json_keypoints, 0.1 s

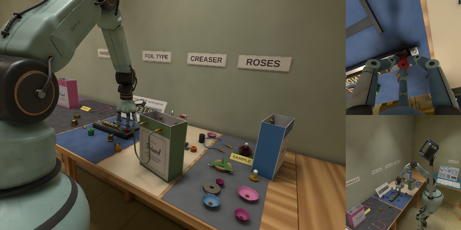R 449 186 47, 0 -1 -100, -79 -62 1, 19, tips 0 -17 146, 15 8 145, -16 9 146. Base. Camera -151 -429 396, 82 49 -31, 53 -85 5
{"arm": {"points": [449.4, 187.1, 166.7, 464.3, 198.3, 46.5, 433.4, 174.2, 46.8], "thumb": [0.0, -17.1, 145.5], "index": [15.2, 8.5, 145.1], "middle": [-16.1, 8.5, 145.9]}, "base": [0.0, 0.0, 0.000]}

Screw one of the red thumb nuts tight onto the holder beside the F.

{"arm": {"points": [448.4, 187.0, 167.7, 457.4, 193.7, 47.6, 438.3, 178.5, 47.8], "thumb": [0.0, -3.1, 138.5], "index": [-4.8, 0.5, 135.1], "middle": [3.9, -2.5, 134.9]}, "base": [0.1, -0.1, 0.000]}
